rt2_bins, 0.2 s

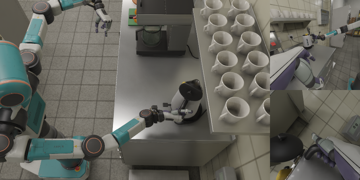R 801 96 193, 67 74 6, 75 -67 -4, 0, tips 65 96 79, 21 37 76, 5 30 65, -11 28 61, -29 43 73. L 322 552 244, -21 -53 -82, -82 56 -15, 36, tips 15 -10 122, 15 -85 123, 7 -36 86, -9 -32 78, -18 -33 70. Camera 562 -416 1215, -3 50 -86, 100 2 -2

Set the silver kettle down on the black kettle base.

0 133 130 127 127 128 122 255 128 128 128 128 128 128 128 128 128 128 128 128 128 128 128 128 128 128 128 128 128 158 128 128 128 128 128 128 128 128 128 128 128 128 128 128 128
